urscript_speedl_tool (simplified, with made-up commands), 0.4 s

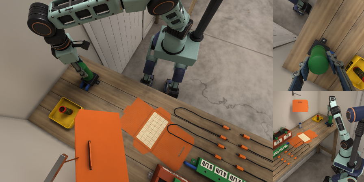R -283 550 321, -1 100 0, 33 0 -94, 51. Base. Camera 668, -3 94 34, 100 3 0

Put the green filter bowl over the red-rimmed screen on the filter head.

speedl(in_tool([-0.002, 0.000, 0.000, 0.02, -0.01, 2.20]), a=5)
rq_move(178)
set_base([0.000, 0.000, 0.000])
